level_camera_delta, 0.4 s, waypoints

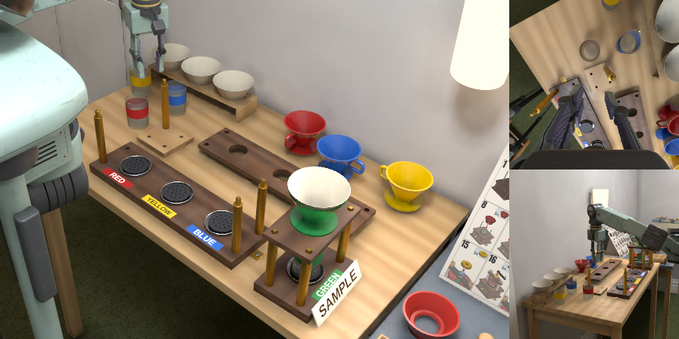R -200 695 1233, 0 100 0, 89 0 46, 36. Base. Camera 906, 4 62 78, 100 -6 0

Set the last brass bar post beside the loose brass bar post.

R523516530501468500500 B500500500
